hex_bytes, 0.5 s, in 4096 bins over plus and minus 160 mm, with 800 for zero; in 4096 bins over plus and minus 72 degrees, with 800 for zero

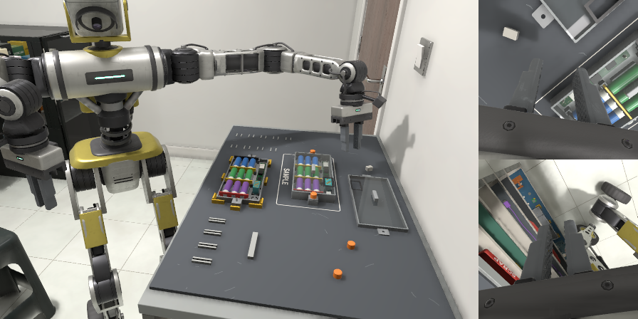R -381 396 586, 0 100 0, -90 0 43, 15. L 330 423 925, 8 98 -19, -90 -1 -44, 34. Base. Camera 516, 1 45 89, 100 -1 0

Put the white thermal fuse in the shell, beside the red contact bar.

800800800800800800DDB7F44D08D37D284C8BAB2D800800800
